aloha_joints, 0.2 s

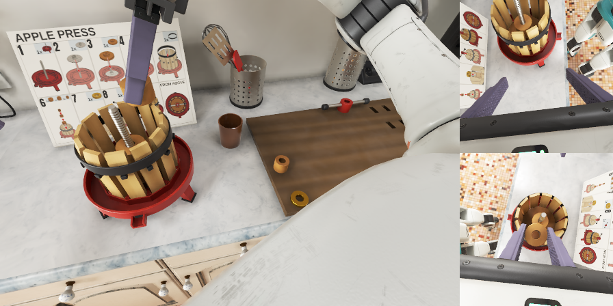R joints 99 41 -64 99 106 -95 -6, 463 -107 279, 14 40 -91, 94 -35 0, 45. L joints 102 33 -86 65 -56 94 -69, 530 129 219, -15 -48 -86, -96 29 0, 128. Torso joints 386. Base. Head -37 48. Camera 133 -47 455, 54 -40 -74, -60 -80 0
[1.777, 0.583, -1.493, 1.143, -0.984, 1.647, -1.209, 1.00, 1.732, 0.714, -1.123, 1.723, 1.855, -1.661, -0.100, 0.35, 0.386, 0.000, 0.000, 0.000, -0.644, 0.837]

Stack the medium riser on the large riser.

[1.779, 0.582, -1.493, 1.142, -0.983, 1.649, -1.208, 1.00, 1.745, 0.612, -1.160, 1.627, 1.807, -1.626, -0.084, 0.27, 0.384, 0.000, 0.000, 0.000, -0.643, 0.837]
